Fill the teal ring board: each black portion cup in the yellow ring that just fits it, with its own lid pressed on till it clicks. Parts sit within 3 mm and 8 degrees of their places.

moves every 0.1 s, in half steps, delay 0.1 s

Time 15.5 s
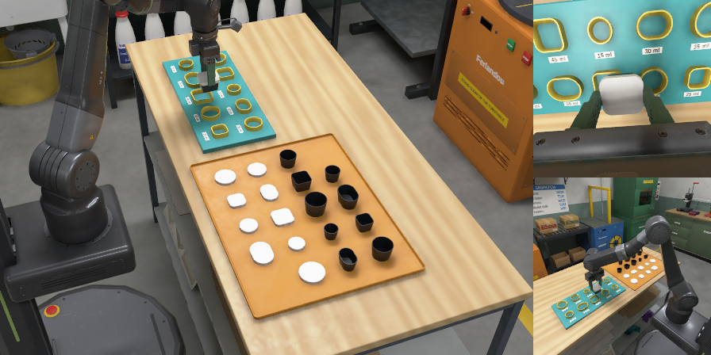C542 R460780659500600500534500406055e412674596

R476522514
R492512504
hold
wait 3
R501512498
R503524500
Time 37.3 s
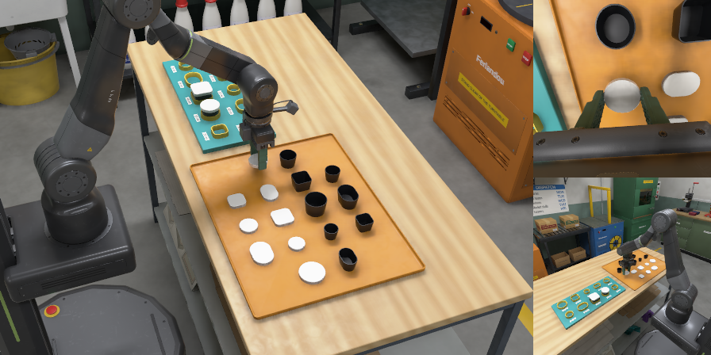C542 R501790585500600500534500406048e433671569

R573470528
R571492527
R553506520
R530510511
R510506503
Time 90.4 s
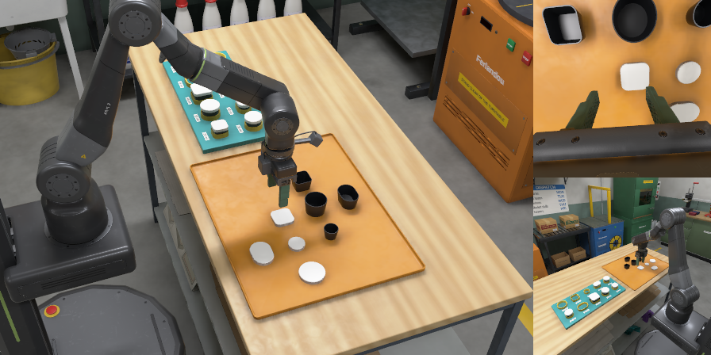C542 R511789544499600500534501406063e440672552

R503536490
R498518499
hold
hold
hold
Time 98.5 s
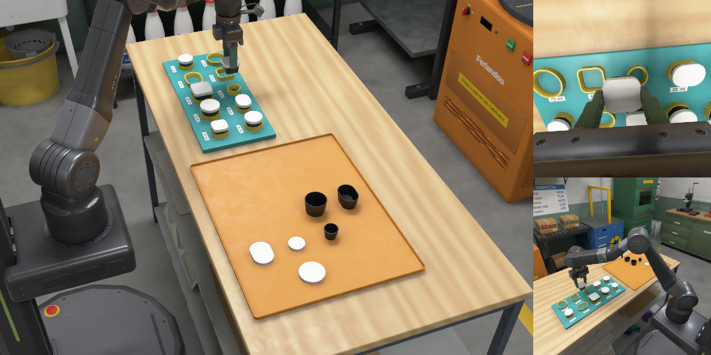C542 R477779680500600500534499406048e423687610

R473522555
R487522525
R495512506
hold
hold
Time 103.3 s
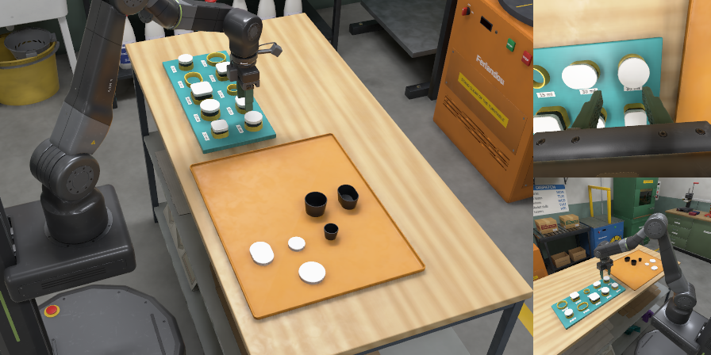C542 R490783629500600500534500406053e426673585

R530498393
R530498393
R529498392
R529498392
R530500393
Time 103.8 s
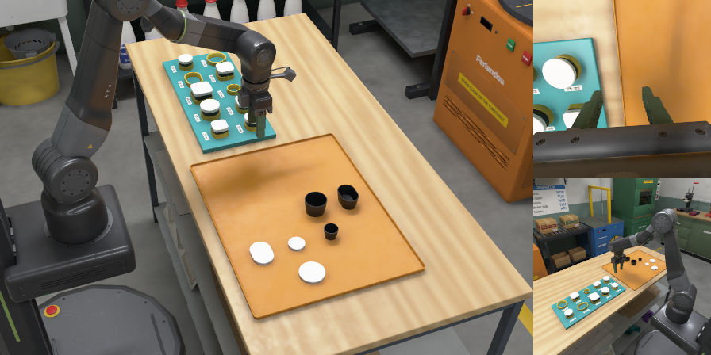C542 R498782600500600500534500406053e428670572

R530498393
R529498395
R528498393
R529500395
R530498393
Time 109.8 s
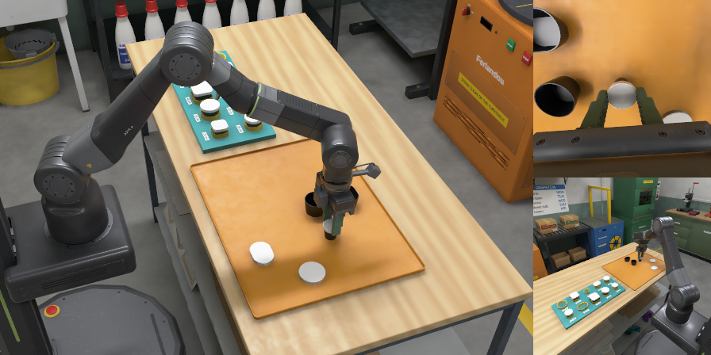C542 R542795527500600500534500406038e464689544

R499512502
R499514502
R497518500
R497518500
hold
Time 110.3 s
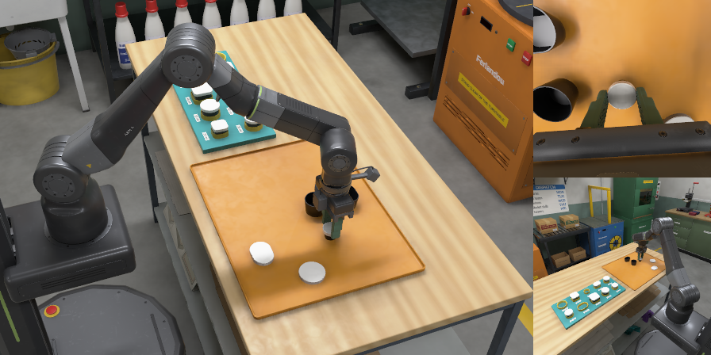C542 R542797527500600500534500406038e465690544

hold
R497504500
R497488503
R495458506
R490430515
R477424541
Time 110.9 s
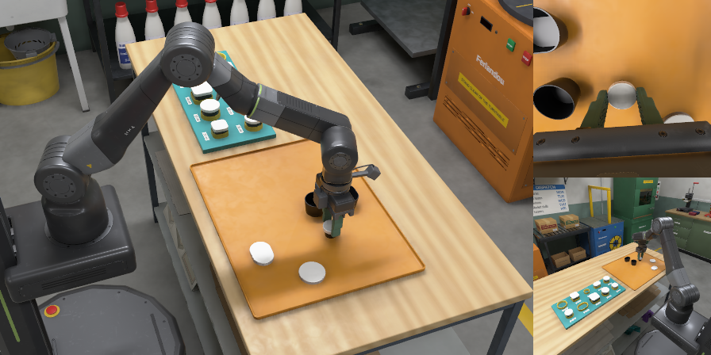C542 R542794527500600500534500406038e463689545

R467434569
R460454591
R455476600
R452492603
R451496602
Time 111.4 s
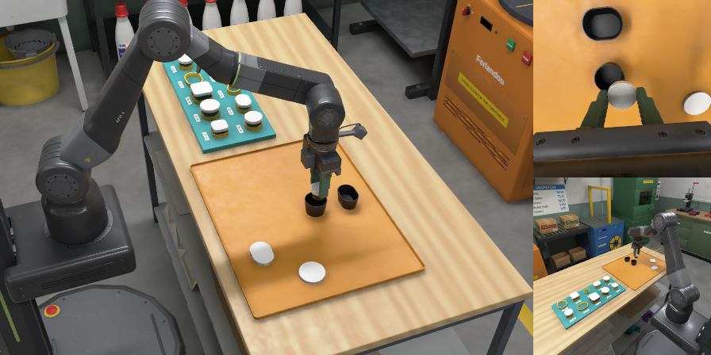C542 R532780548500600500534500406038e449678555

R451498602
R452498603
R452498603
R452500603
R452500603
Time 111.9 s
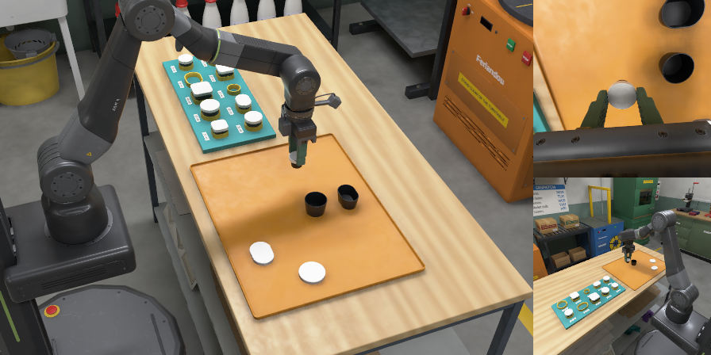C542 R522779573500600500534500406038e442674564

R452498603
R453498601
R453498601
R453500601
R451500602
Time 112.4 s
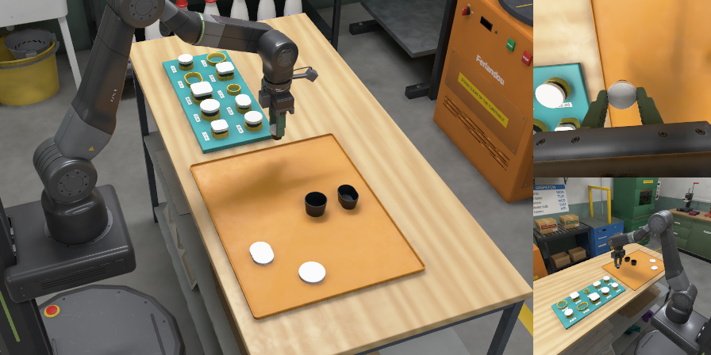C542 R510779601500600500534500406038e435673574

R452498600
R453498601
R453498601
R453498601
R452500600
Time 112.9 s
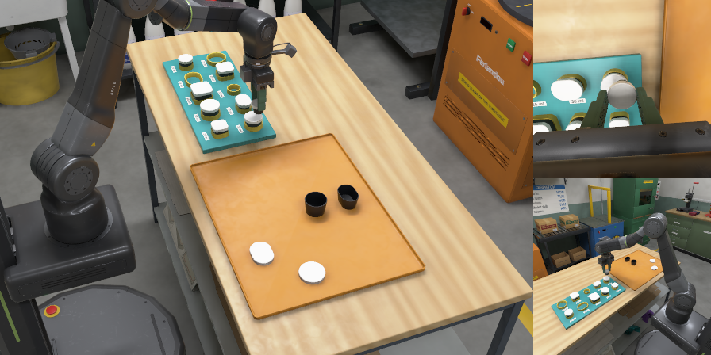C542 R498779629500600500534500406038e430675586

R453500601
R453500601
R453502599
R455508593
R462516585
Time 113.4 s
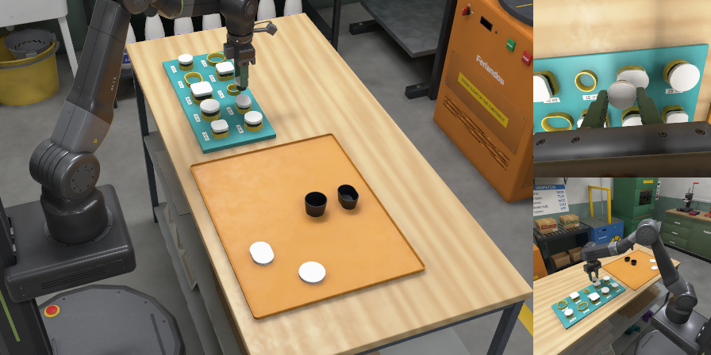C542 R486780656500600500534500406038e426680599

R474522557
R486522527
R495512506
hold
hold
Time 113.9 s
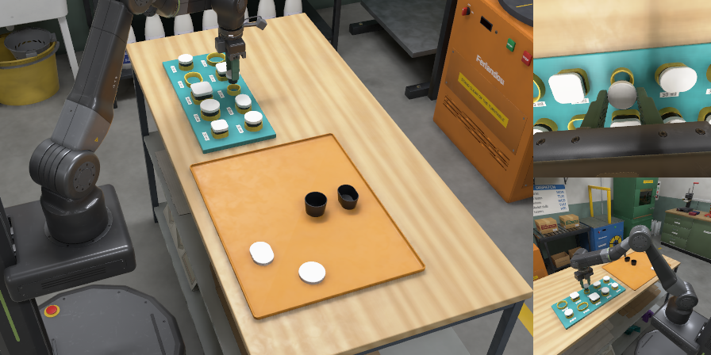C542 R480785670500600500534500406038e425686607

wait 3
R499498494
R501498493
hold
hold
R498498499
R498500499
R500510500
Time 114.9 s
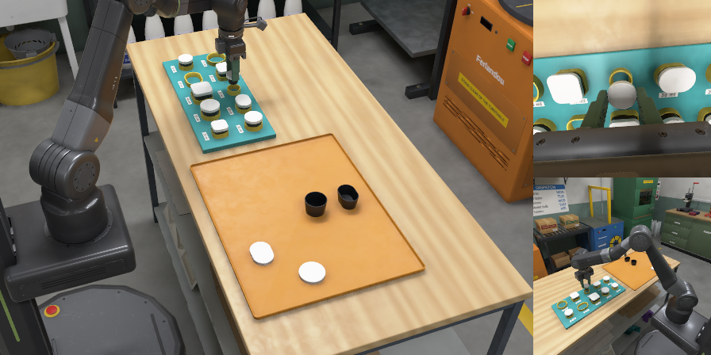C542 R480785669500600500534500406038e425685607

R502522501
R502526501
R500526500
R498522499
R498518499
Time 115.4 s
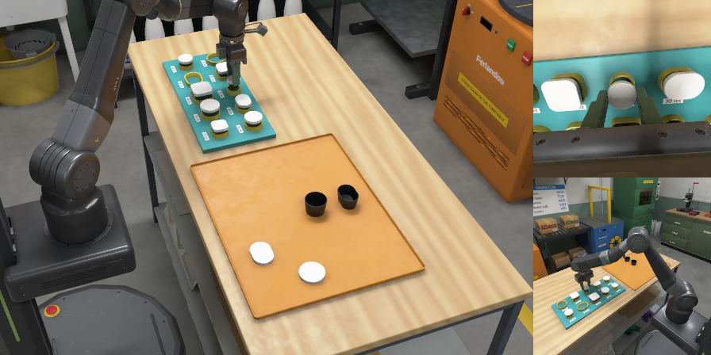C542 R481791670500600500534500406038e426688609

R500512497
R500508497500500500514
R500504497
hold
hold
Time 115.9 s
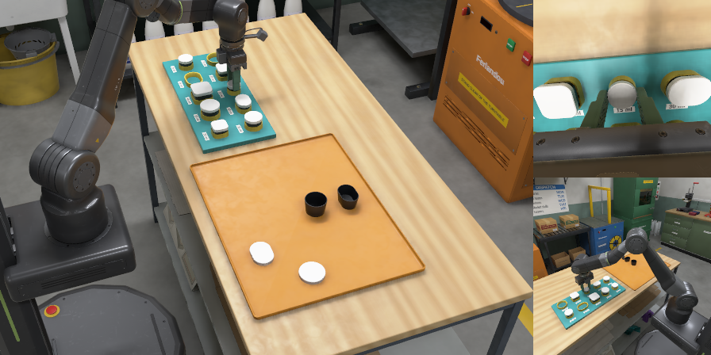C542 R481794670500600500534500406038e427689611

hold
hold
R498484499
R499468492500500500529
R502452466
R508448437
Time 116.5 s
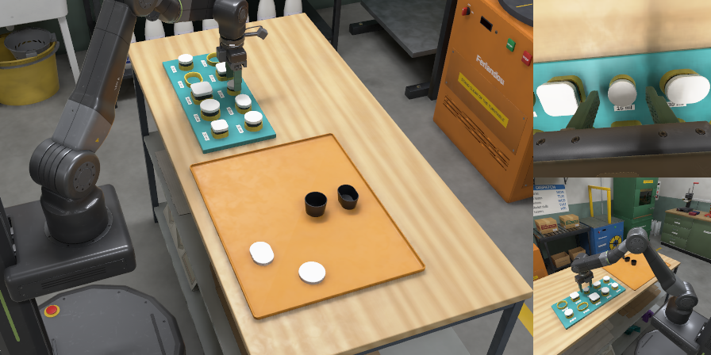C542 R481791670500600500534500406073e426688609

R512460409
R513478395
R514490388
R515496386
R515498386
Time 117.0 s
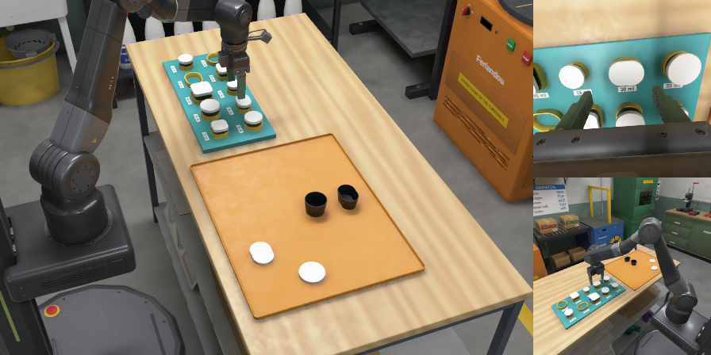C542 R484783647500600500534500406081e424677594

R515498386
R514498385
R514498385
R514498388
R514498388
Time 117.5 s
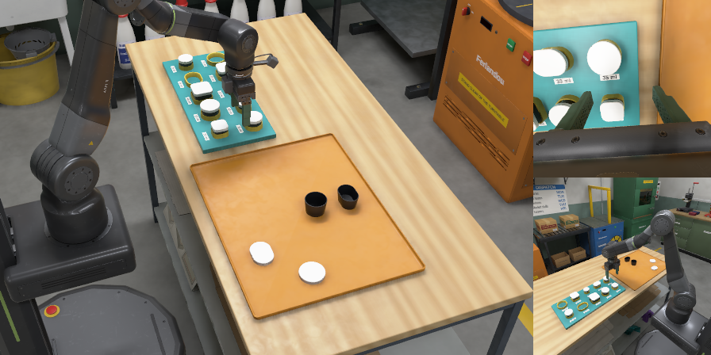C542 R488783613500600501534501406081e423669576

R514498388
R515498386
R515498386
R514500388
R514500388
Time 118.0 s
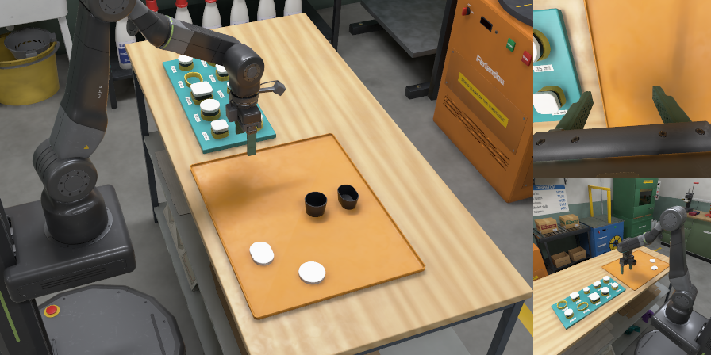C542 R491783586500600501534501406081e423666565

R516498389
R517498387
R514498388
R514498388
R514498388
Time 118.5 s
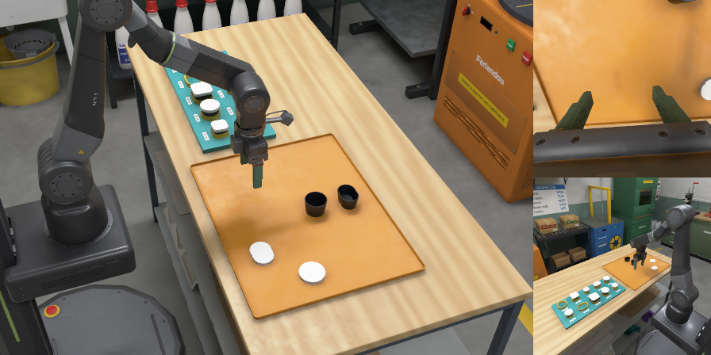C542 R495783556500600501534501406081e424665555

R517500387
R517502387
R516512389
R513524395
R514546413
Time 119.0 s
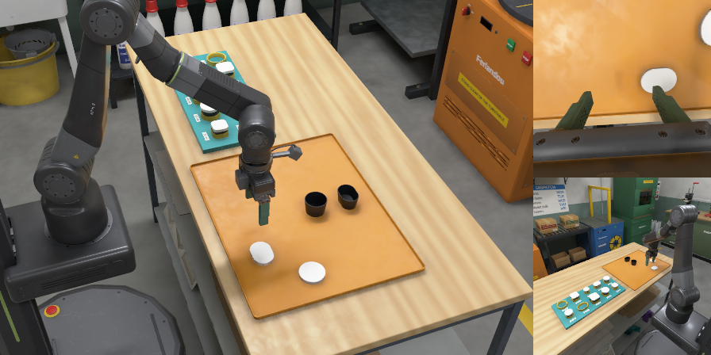C542 R499785524500600501534501406081e432668542

R511562436
R505558465
R500540487
R498518499
R499504502
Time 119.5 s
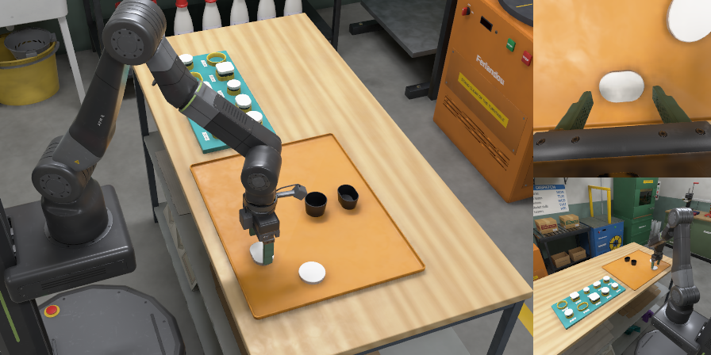C542 R501798512500600500534500406081e442673537

hold
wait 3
R497500503
hold
R497500503
hold
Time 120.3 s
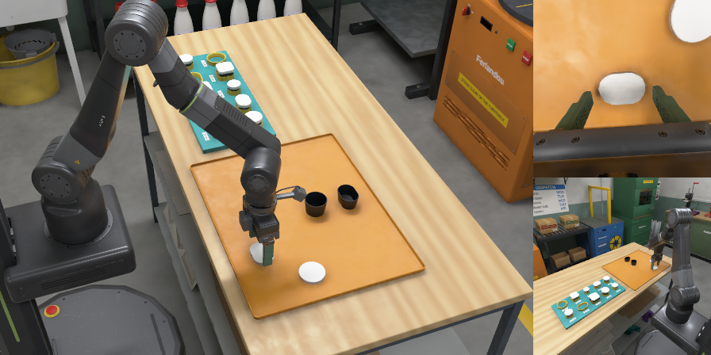C542 R501798512500600500534500406081e442673538

hold
R502508501
R502516501
R502516501
R499510502500502500460
R499506502500502500460
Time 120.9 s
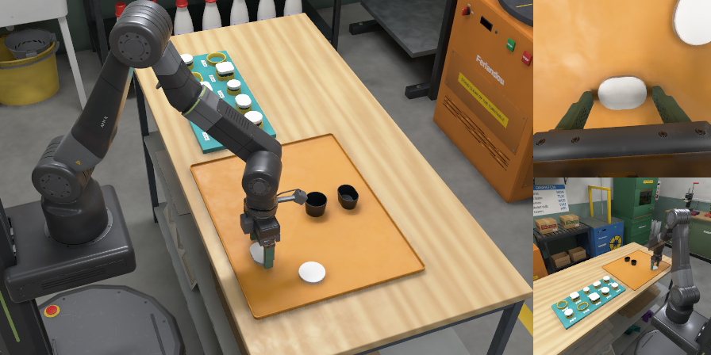C542 R501801512500600500534500406081e444674537

R499502502500500500460
R499500502500500497460
R497500500500500497490
R497498500500500500490
R497500500500500500490
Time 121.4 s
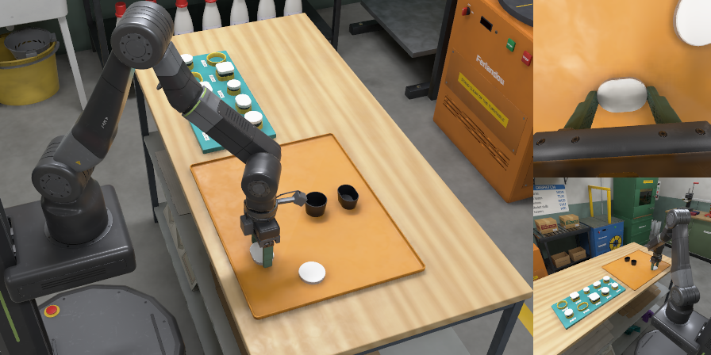C542 R501802512501600500534500406066e444674537

R499500502500500500500
hold
hold
R498486499
R500470500
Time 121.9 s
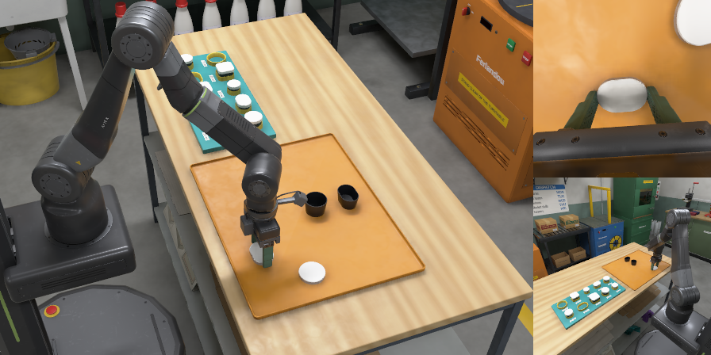C542 R501802512500600500534500406066e444674537

R506444508
R515426517
R535424533
R553436549
R569460561
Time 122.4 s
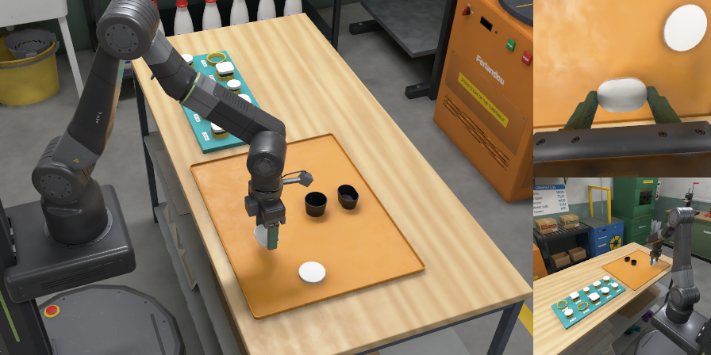C542 R507786517500600500534500406066e438671541

R578480566
R581492569
R580496570
R578498569501498498500
R578498569
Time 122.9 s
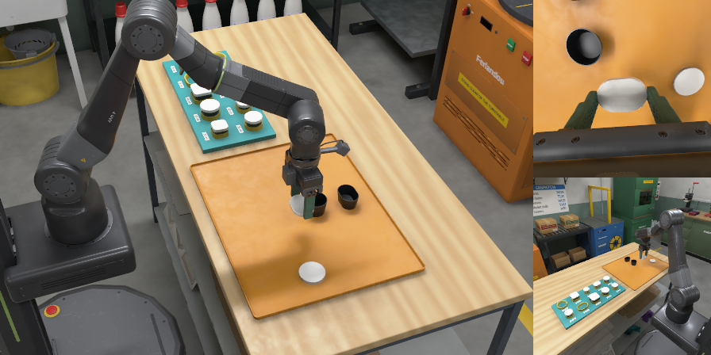C542 R528782535500600500534500406066e450678549

R578500569
R578502569
R572508564
R563514556
R542518537
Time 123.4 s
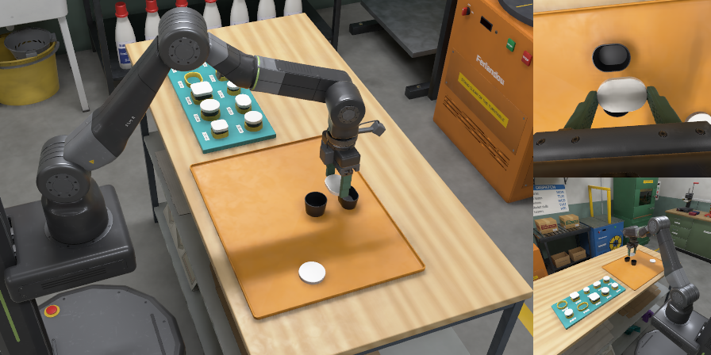C542 R549783552500600500534500406066e465691557

R520518519
R505510507
R500502503
hold
hold
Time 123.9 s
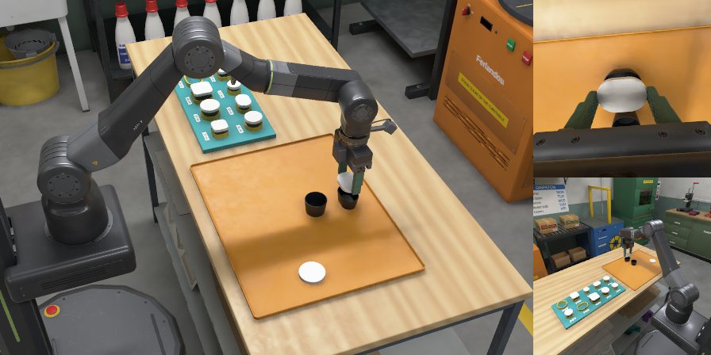C542 R554786556500600500534500406066e467694558

R500510500
R500524500
R498530499499502502500
R498526499
R500520500
R499516502
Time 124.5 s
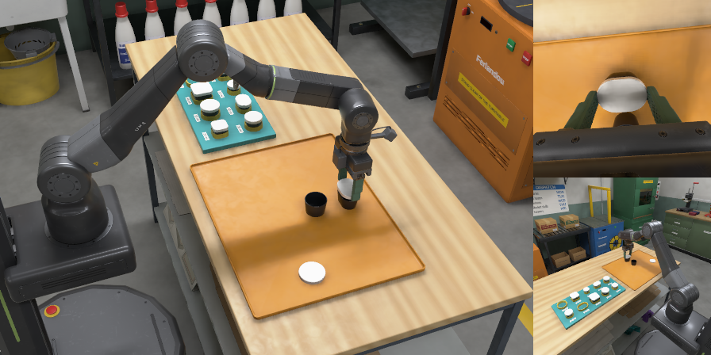C542 R554792556499600500534500406066e469696559

R497514500
R497514500
R497514500
R497518500
R497518500500500500500
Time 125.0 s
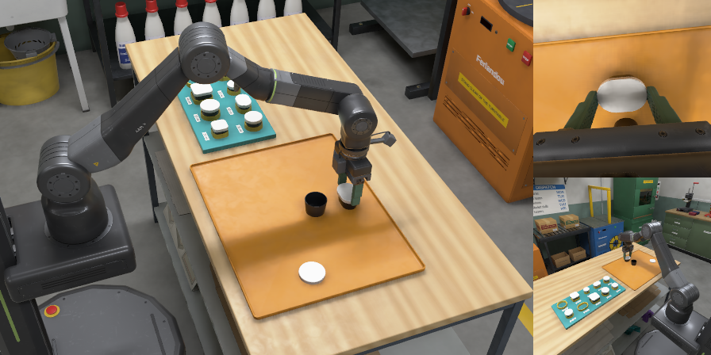C542 R554795556500600500534500406066e471697559

hold
hold
R497504500
R497488500
R495460503
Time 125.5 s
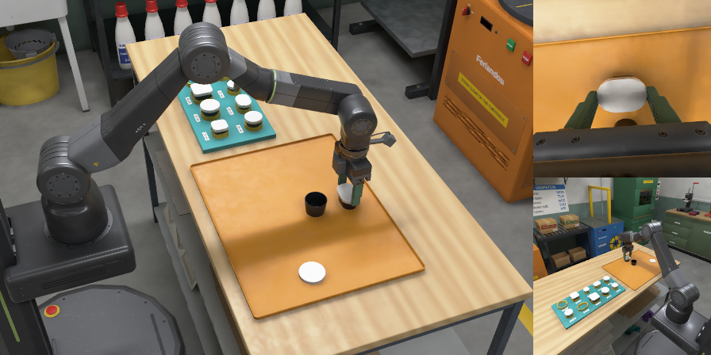C542 R554796556500600500534500406066e471698559

R487434510
R469426532
R452432556
R436452572
R430474580
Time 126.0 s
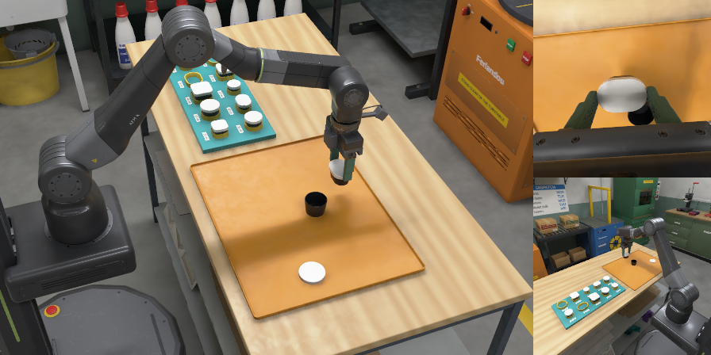C542 R545779566500600500534500406066e459686563

R427490583
R426496584
R426498584
R426498584
R426498584
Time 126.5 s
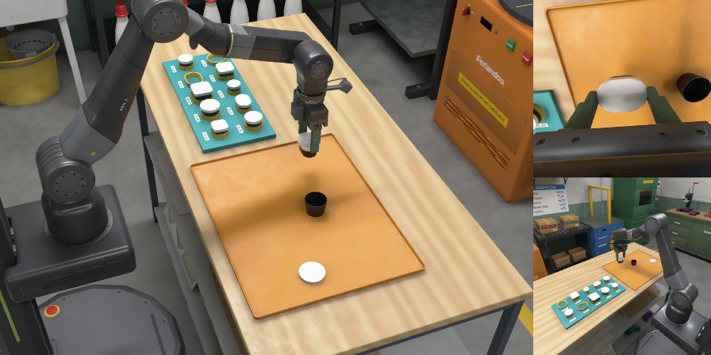C542 R529778587500600500534500406066e448680569

R427498583
R427498583
R427500583
R426498584
R426498584
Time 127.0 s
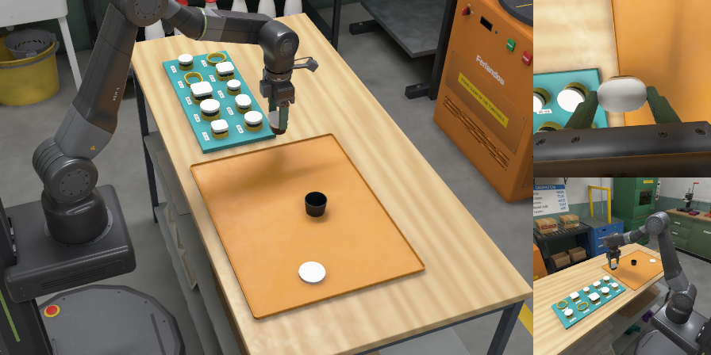C542 R508778612500600500534499406066e434674579

R427498583
R427500583
R427498583
R427498583
R427498583
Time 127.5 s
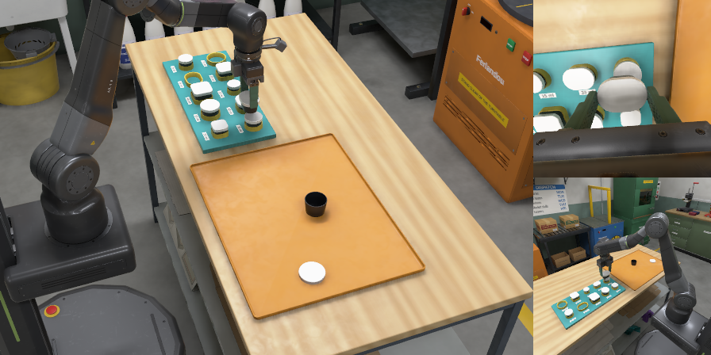C542 R491778633500600499533499406066e426673585

R427500583
R426498581
R427498580
R429498581
R427500583
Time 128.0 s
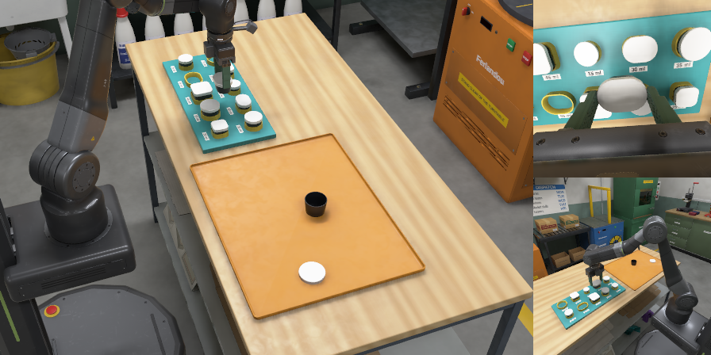C542 R470778658500600499534499406066e417675596

R427500583
R429502581
R434510575
R440516567
R459520544
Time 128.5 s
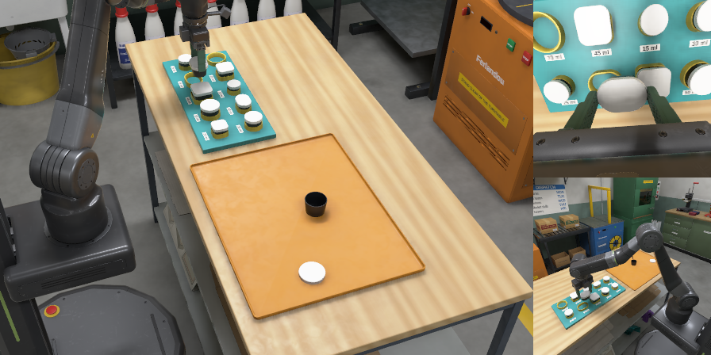C542 R454780677500600499534499406066e411679606

R479522519
R493514505
hold
hold
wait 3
R501498493
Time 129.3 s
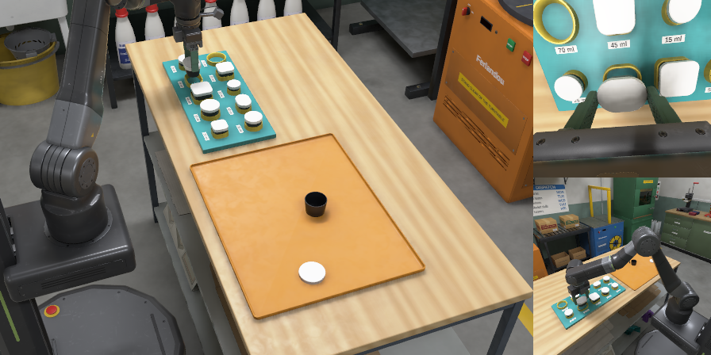C542 R449784682500600500534500406066e409683610

hold
hold
hold
R500510500
R502522501
R502528501
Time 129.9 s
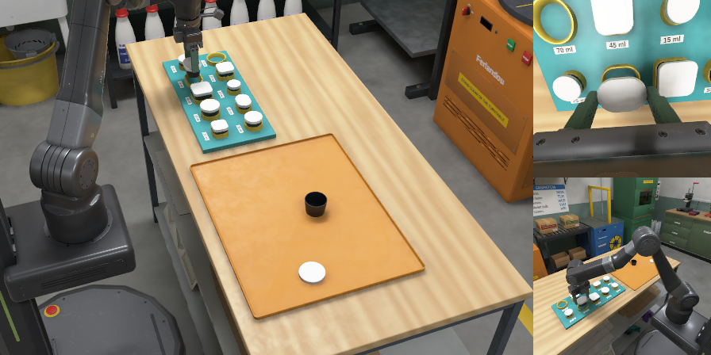C542 R450785682500600500534500406066e409683610

R502526501
R500522500
R500518497
R500512497
R500508497500500500514
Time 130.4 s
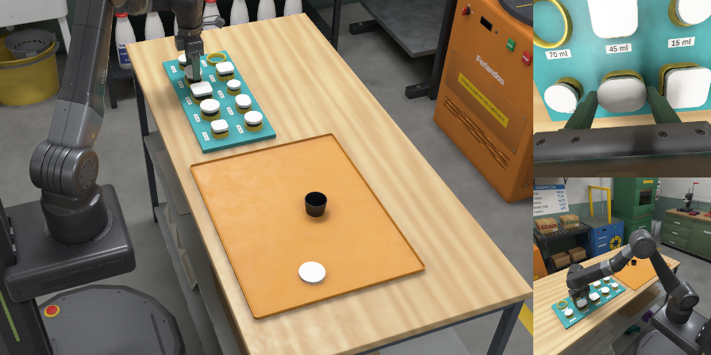C542 R450792683500600500534500406066e411685613

hold
hold
hold
hold
hold
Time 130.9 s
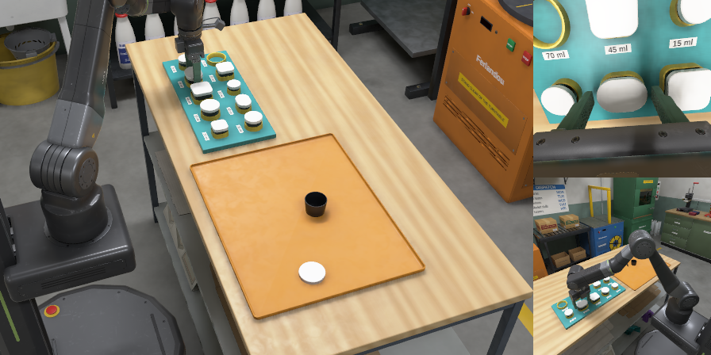C542 R450793682500600500534500406080e411686614

R498498499
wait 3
R500484497
R501468493500500500493
R510452472
R522446448
